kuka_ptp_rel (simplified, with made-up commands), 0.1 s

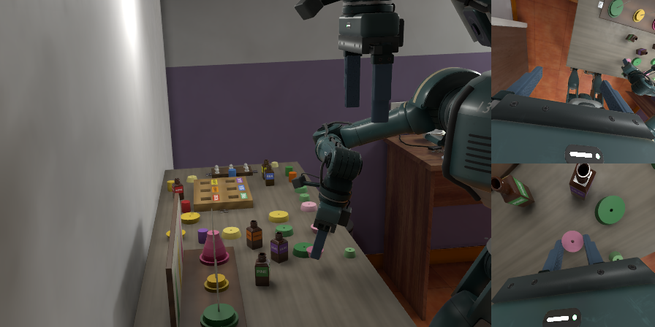R joints 63 38 -80 125 54 -100 -78, 381 -130 54, 25 -10 -96, -34 -94 1, 38. L joints 144 42 -108 91 -51 109 -131, 394 223 435, 0 0 -100, 0 -100 0, 110. Torso joints 367. Base. Camera 612 898 554, -7 -96 -27, -100 9 -4

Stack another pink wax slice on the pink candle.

R: PTP_REL {A1 1.90, A2 0.34, A3 1.74, A4 -2.79, A5 2.42, A6 0.13, A7 -3.27}
R: GRIP(34.5)
